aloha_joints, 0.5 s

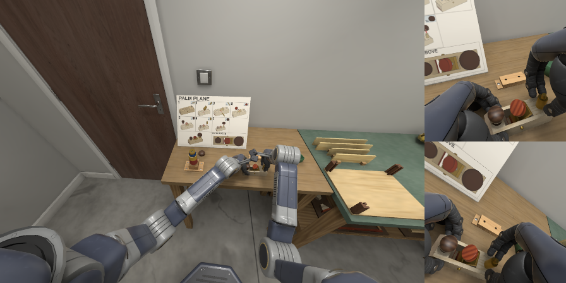R joints -15 28 18 93 -10 -83 -1, 564 -203 60, -1 -1 -100, 99 -11 -1, 19, tips 13 30 124, 24 64 125, 6 64 125, -10 40 62, -21 39 57. L joints -10 33 -34 74 6 -55 61, 562 -122 28, 5 -53 -85, -100 -8 -1, 32, tips 15 -23 124, 24 -70 125, 6 -70 125, -10 -43 56, -22 -42 51. Torso joints 619. Base. Head 6 43. Camera 115 8 625, 73 8 -68, 11 -99 0
[-0.176, 0.575, -0.593, 1.285, 0.113, -0.956, 1.066, 0.33, 0.015, -0.023, 0.124, 0.024, -0.070, 0.125, 0.006, -0.070, 0.125, -0.010, -0.043, 0.056, -0.022, -0.042, 0.051, -0.260, 0.493, 0.321, 1.615, -0.179, -1.444, -0.010, 0.19, 0.013, 0.030, 0.124, 0.024, 0.064, 0.125, 0.006, 0.064, 0.125, -0.010, 0.040, 0.062, -0.021, 0.039, 0.057, 0.619, 0.000, 0.000, 0.000, 0.106, 0.751]

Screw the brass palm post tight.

[-0.177, 0.574, -0.594, 1.282, 0.112, -0.957, 1.068, 0.18, 0.018, -0.056, 0.113, 0.022, -0.052, 0.120, 0.006, -0.055, 0.120, -0.010, -0.043, 0.056, -0.022, -0.042, 0.051, 0.012, 0.659, 0.288, 1.358, 0.398, -1.686, -1.019, 0.22, 0.015, 0.028, 0.125, 0.023, 0.065, 0.125, 0.006, 0.064, 0.126, -0.010, 0.039, 0.066, -0.021, 0.039, 0.060, 0.618, 0.000, 0.000, 0.000, 0.104, 0.751]
